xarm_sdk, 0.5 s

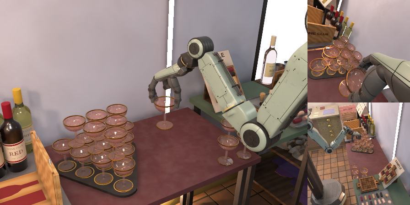R 585 149 1060, 0 0 -100, 91 42 -1, 78, tips 19 7 149, 31 104 150, 8 104 149, -13 52 67. Base. Camera -396 780 1638, 77 -46 -45, -50 -86 2
arm.set_servo_cartesian([584.9, 149.0, 1060.2, -179.6, 0.1, 115.1])
arm.set_gripper_position(573)
arm.move_thumb(19.2, 7.1, 148.5)
arm.move_index(31.1, 103.6, 149.7)
arm.move_middle(8.5, 104.0, 149.4)
arm.move_ring(-13.4, 51.9, 67.1)
base.move(0.0, 0.0, 0.0)

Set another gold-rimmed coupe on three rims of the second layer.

arm.set_servo_cartesian([645.6, 249.9, 1103.3, -180.0, 0.0, 115.2])
arm.set_gripper_position(466)
arm.move_thumb(19.9, 21.0, 148.4)
arm.move_index(30.7, 95.9, 149.6)
arm.move_middle(8.4, 97.3, 148.5)
arm.move_ring(-13.4, 51.2, 67.7)
base.move(-0.1, 0.0, 0.0)
